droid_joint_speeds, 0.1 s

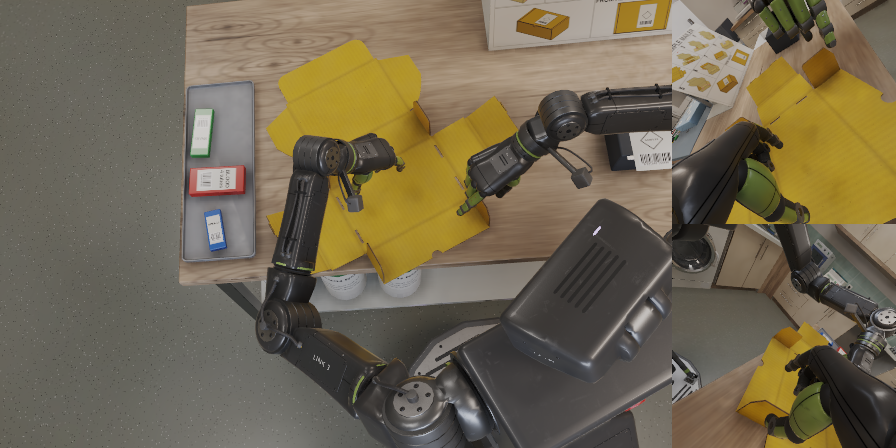R joints 64 58 -71 127 96 -55 -27, 336 -88 965, 0 13 -99, 3 99 13, 40, tips 16 16 124, 15 98 126, 6 43 74, -10 40 66, -21 39 59. L joints 54 24 -49 84 79 -82 -46, 494 52 907, 0 1 -100, 1 100 1, 57, tips 15 2 125, 15 -96 125, 6 -43 74, -10 -40 66, -21 -39 59. Torso joints 437. Base. Camera 9 262 2179, 33 -7 -94, -47 -88 -10

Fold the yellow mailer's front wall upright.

[-0.12, -0.01, -0.06, -0.04, -0.11, 0.09, -0.07, 0.60, 0.000, 0.000, 0.000, 0.001, -0.017, -0.009, 0.000, 0.000, 0.000, 0.000, 0.000, 0.000, 0.000, 0.000, 0.000, -0.06, 0.01, -0.01, -0.04, -0.02, 0.06, -0.07, 0.41, 0.000, 0.000, 0.000, 0.000, 0.000, 0.000, 0.000, 0.000, 0.000, 0.000, 0.000, 0.000, 0.000, 0.000, 0.000, 0.000, 0.000, 0.000, 0.00]
